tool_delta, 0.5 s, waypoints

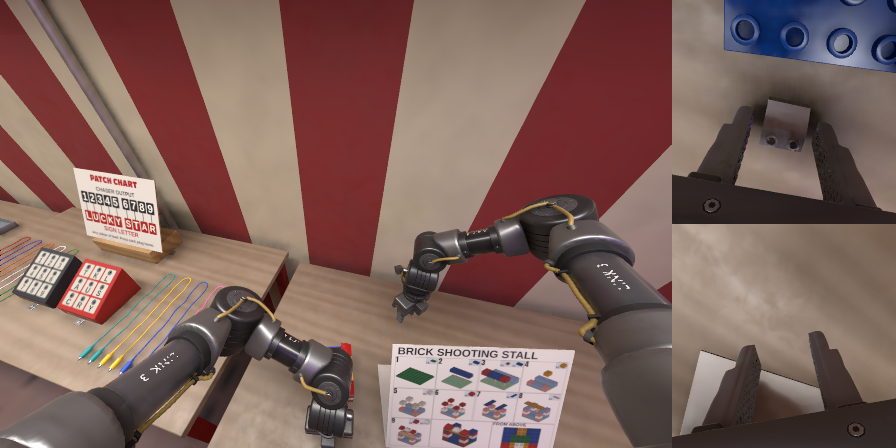R 225 692 365, 0 100 0, 84 0 54, 38. L -15 802 104, 0 100 0, 100 0 -8, 46. Base. Head -6 40. Camera 825, 0 64 76, 100 0 0

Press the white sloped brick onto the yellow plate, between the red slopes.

R500500500 L500500505500500500460 B500500500
